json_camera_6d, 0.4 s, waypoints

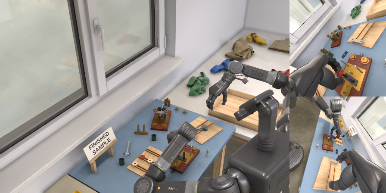R 389 46 1700, 3 84 54, -89 27 -36, 69, tips 15 5 125, 24 88 125, 6 89 125, -10 40 66, -22 39 59. L 168 255 1584, 2 82 57, 35 53 -78, 20, tips 15 -28 124, 24 -64 125, 7 -63 125, -10 -43 56, -22 -42 51. Base. Camera 1167, -4 -84 -54
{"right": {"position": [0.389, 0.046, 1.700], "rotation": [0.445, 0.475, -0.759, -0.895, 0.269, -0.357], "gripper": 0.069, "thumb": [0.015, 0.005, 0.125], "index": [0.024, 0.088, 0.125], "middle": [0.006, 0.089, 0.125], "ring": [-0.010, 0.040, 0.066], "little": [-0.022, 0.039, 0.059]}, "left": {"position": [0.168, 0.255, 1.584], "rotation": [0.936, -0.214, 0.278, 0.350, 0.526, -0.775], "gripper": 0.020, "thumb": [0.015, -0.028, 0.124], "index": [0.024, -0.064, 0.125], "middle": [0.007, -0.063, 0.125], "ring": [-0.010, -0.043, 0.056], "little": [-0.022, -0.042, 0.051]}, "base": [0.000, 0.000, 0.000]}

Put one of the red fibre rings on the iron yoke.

{"right": {"position": [0.389, 0.046, 1.699], "rotation": [0.445, 0.475, -0.759, -0.895, 0.269, -0.356], "gripper": 0.069, "thumb": [0.015, 0.005, 0.125], "index": [0.023, 0.089, 0.125], "middle": [0.006, 0.088, 0.125], "ring": [-0.010, 0.040, 0.066], "little": [-0.021, 0.039, 0.059]}, "left": {"position": [0.166, 0.261, 1.587], "rotation": [0.933, -0.224, 0.281, 0.358, 0.527, -0.770], "gripper": 0.005, "thumb": [0.016, -0.038, 0.122], "index": [0.023, -0.059, 0.124], "middle": [0.006, -0.058, 0.124], "ring": [-0.010, -0.043, 0.056], "little": [-0.021, -0.042, 0.051]}, "base": [0.000, 0.000, 0.000]}
